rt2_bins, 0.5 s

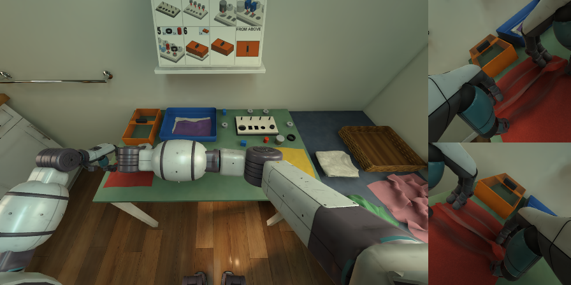R 561 320 25, 1 0 -100, 99 15 1, 40, tips 22 28 153, 30 88 155, 6 88 154. L 559 486 26, 1 0 -100, -99 15 -1, 40, tips 21 -27 153, 30 -88 154, 6 -88 154. Base. Head 0 52. Camera 170 0 693, 61 0 -79, 0 -100 0

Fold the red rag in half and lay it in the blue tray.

0 127 129 122 128 128 128 170 128 128 129 128 128 128 128 128 128 128 128 123 128 128 128 168 128 128 128 128 128 128 128 128 128 128 128 128 128 128
